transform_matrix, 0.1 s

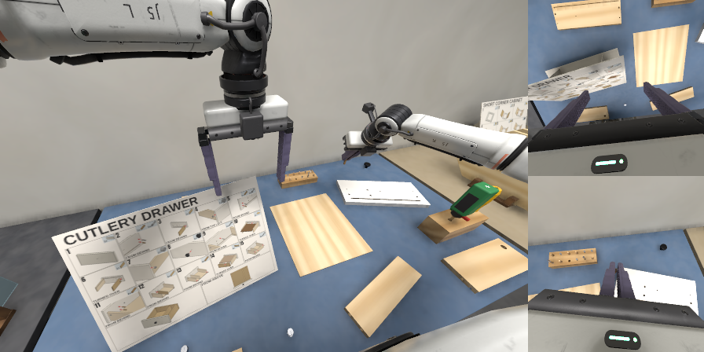R 607 -513 183, 56 -18 -81, -31 -95 1, 6. L 432 -85 315, 0 0 -100, 0 -100 0, 128. Base. Camera 151 -26 566, 73 -23 -64, -30 -95 0
right matrix: 0.771 -0.306 0.559 0.607 -0.244 -0.952 -0.185 -0.513 0.589 0.006 -0.808 0.183; gripper: 0.006
left matrix: 1.000 0.002 0.000 0.432 0.002 -1.000 -0.001 -0.085 0.000 0.001 -1.000 0.315; gripper: 0.128
base: 0.000 0.000 0.000

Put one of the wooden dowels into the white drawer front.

right matrix: 0.766 -0.322 0.556 0.588 -0.257 -0.947 -0.194 -0.522 0.589 0.006 -0.808 0.145; gripper: 0.000
